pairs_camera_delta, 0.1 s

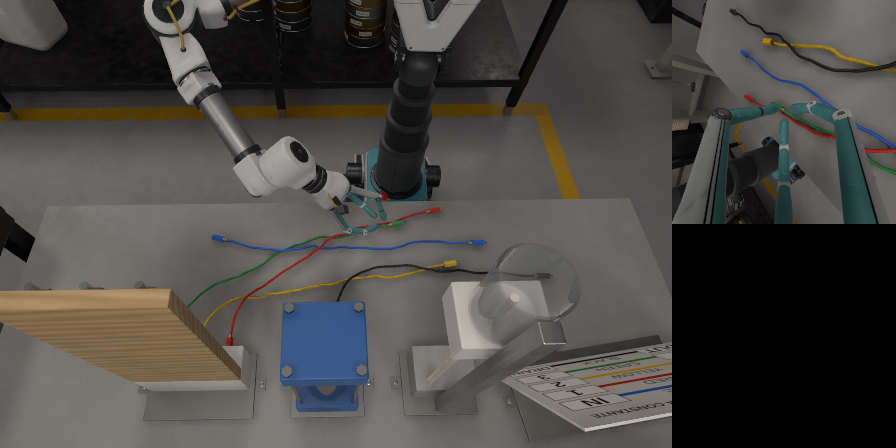R 96 -11 1034, 66 38 65, -75 32 58, 20, tips 0 -17 200, 14 8 199, -15 8 199. Base. Camera 1738, 0 -50 -87

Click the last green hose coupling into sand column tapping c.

position x=+24 y=-6 z=+28 rotation rx=+0.1 ry=-3.4 rz=-6.1 grip=+1 thumb thumb_x=+0 thumb_y=+0 thumb_z=+0 index index_x=+0 index_y=+0 index_z=+0 middle middle_x=+0 middle_y=+0 middle_z=+0 | base forward=+0 left=+0 turn_left=+0.0
